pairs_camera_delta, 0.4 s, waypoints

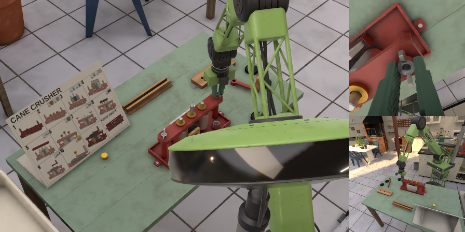R 168 -81 1900, 0 67 74, 91 -31 28, 19. Base. Camera 1499, 1 -67 -74

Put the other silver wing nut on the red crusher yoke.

position x=+0 y=-2 z=-2 rotation rx=+0.0 ry=+17.2 rz=+19.2 grip=-10 | base forward=+0 left=+0 turn_left=+0.0
